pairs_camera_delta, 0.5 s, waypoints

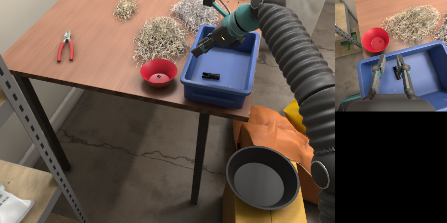R 94 -183 867, -57 25 78, 48 -67 57, 29. Camera 649, -1 -66 -75

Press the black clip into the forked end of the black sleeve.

position x=-109 y=+29 z=+34 rotation rx=-2.3 ry=+5.6 rz=+0.9
